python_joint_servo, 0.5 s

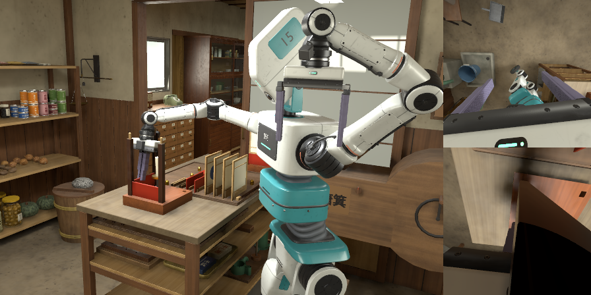R joints 107 56 -115 71 111 -73 141, 565 -403 101, 14 17 -97, -75 66 0, 5. L joints 37 142 -1 104 -33 115 -111, 179 400 431, 0 0 -100, 87 -50 0, 128. Torso joints 395. Base. Camera 566 1230 604, -21 -95 -22, -98 20 3
right.servo_j([1.871, 0.981, -2.015, 1.237, 1.935, -1.270, 2.465])
right.gripper.move(0.005)
left.servo_j([0.654, 2.484, -0.014, 1.819, -0.574, 2.013, -1.939])
left.gripper.move(0.128)
torso.move(0.395)
base.move(0.000, 0.000, 0.000)

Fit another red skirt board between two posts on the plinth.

right.servo_j([1.869, 0.980, -2.014, 1.235, 1.934, -1.270, 2.463])
right.gripper.move(0.021)
